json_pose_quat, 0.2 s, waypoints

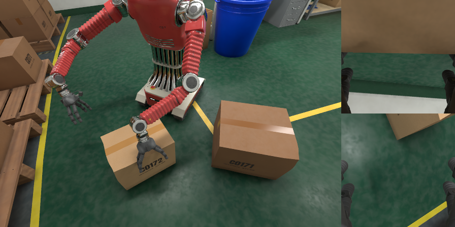R 733 -233 368, 11 43 -89, 79 51 34, 126, tips 18 -74 147, 18 74 147, -18 74 147, -18 -74 147. L 767 289 291, 26 38 -89, -83 56 0, 126, tips 19 74 147, 18 -73 146, -18 -74 147, -18 74 147. Camera 1006 562 1092, -55 -33 -77, -47 88 -4
{"right": {"position": [0.733, -0.233, 0.368], "rotation": [0.051, -0.442, -0.867, -0.224], "gripper": 0.126, "thumb": [0.018, -0.074, 0.147], "index": [0.018, 0.074, 0.147], "middle": [-0.018, 0.074, 0.147], "ring": [-0.018, -0.074, 0.147]}, "left": {"position": [0.767, 0.289, 0.291], "rotation": [0.210, -0.459, 0.856, 0.110], "gripper": 0.126, "thumb": [0.019, 0.074, 0.147], "index": [0.018, -0.073, 0.146], "middle": [-0.018, -0.074, 0.147], "ring": [-0.018, 0.074, 0.147]}}

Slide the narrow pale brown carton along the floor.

{"left": {"position": [0.762, 0.246, 0.289], "rotation": [0.214, -0.417, 0.878, 0.100], "thumb": [0.018, 0.074, 0.147], "index": [0.018, -0.076, 0.145]}}
